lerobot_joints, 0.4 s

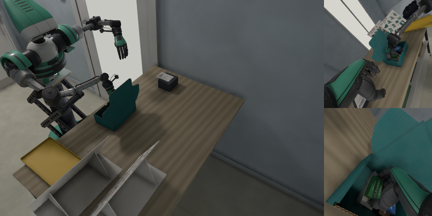R joints 75 11 -79 78 29 -89 66, 587 -1 874, -2 -21 -98, 99 -11 1, 60, tips 15 9 124, 21 83 125, 3 84 126, -12 77 122, -27 79 109. L joints 57 87 -33 117 109 -62 -17, 457 275 1087, 12 -12 -99, -69 70 -17, 50, tips 14 -15 124, 21 -79 125, 4 -80 125, -13 -80 122, -27 -82 109. Torso joints 249. Base. Camera 1356 -885 1931, -32 65 -69, 90 43 -1
{"right_j1.pos": 75.5, "right_j2.pos": 11.0, "right_j3.pos": -78.9, "right_j4.pos": 77.8, "right_j5.pos": 29.3, "right_j6.pos": -89.0, "right_j7.pos": 66.3, "right_grip.pos": 62, "right_thumb_x.pos": 15.3, "right_thumb_y.pos": 8.6, "right_thumb_z.pos": 124.4, "right_index_x.pos": 21.3, "right_index_y.pos": 82.8, "right_index_z.pos": 125.5, "right_middle_x.pos": 3.3, "right_middle_y.pos": 83.6, "right_middle_z.pos": 125.6, "right_ring_x.pos": -12.1, "right_ring_y.pos": 76.6, "right_ring_z.pos": 121.6, "right_little_x.pos": -27.4, "right_little_y.pos": 79.1, "right_little_z.pos": 108.9, "left_j1.pos": 57.3, "left_j2.pos": 86.6, "left_j3.pos": -33.2, "left_j4.pos": 116.5, "left_j5.pos": 109.1, "left_j6.pos": -61.5, "left_j7.pos": -17.4, "left_grip.pos": 52, "left_thumb_x.pos": 14.4, "left_thumb_y.pos": -14.8, "left_thumb_z.pos": 123.8, "left_index_x.pos": 20.9, "left_index_y.pos": -79.3, "left_index_z.pos": 125.1, "left_middle_x.pos": 4.0, "left_middle_y.pos": -79.6, "left_middle_z.pos": 124.8, "left_ring_x.pos": -13.0, "left_ring_y.pos": -80.1, "left_ring_z.pos": 121.9, "left_little_x.pos": -27.4, "left_little_y.pos": -82.1, "left_little_z.pos": 109.2, "t1.pos": 249.4, "forward.pos": 0.0, "left.pos": 0.0, "turn_left.pos": 0.0}

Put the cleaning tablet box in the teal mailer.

{"right_j1.pos": 75.3, "right_j2.pos": 11.1, "right_j3.pos": -78.9, "right_j4.pos": 77.9, "right_j5.pos": 29.1, "right_j6.pos": -88.8, "right_j7.pos": 66.4, "right_grip.pos": 47, "right_thumb_x.pos": 15.3, "right_thumb_y.pos": 17.1, "right_thumb_z.pos": 123.9, "right_index_x.pos": 21.3, "right_index_y.pos": 78.3, "right_index_z.pos": 125.0, "right_middle_x.pos": 3.8, "right_middle_y.pos": 79.6, "right_middle_z.pos": 125.1, "right_ring_x.pos": -12.1, "right_ring_y.pos": 76.4, "right_ring_z.pos": 121.6, "right_little_x.pos": -27.4, "right_little_y.pos": 79.8, "right_little_z.pos": 108.9, "left_j1.pos": 57.3, "left_j2.pos": 86.6, "left_j3.pos": -33.2, "left_j4.pos": 116.5, "left_j5.pos": 109.1, "left_j6.pos": -61.5, "left_j7.pos": -17.4, "left_grip.pos": 52, "left_thumb_x.pos": 14.6, "left_thumb_y.pos": -14.5, "left_thumb_z.pos": 123.8, "left_index_x.pos": 20.9, "left_index_y.pos": -79.5, "left_index_z.pos": 125.1, "left_middle_x.pos": 4.1, "left_middle_y.pos": -79.7, "left_middle_z.pos": 124.8, "left_ring_x.pos": -12.9, "left_ring_y.pos": -80.3, "left_ring_z.pos": 121.9, "left_little_x.pos": -27.4, "left_little_y.pos": -82.2, "left_little_z.pos": 109.2, "t1.pos": 249.4, "forward.pos": 0.0, "left.pos": -0.1, "turn_left.pos": 0.0}
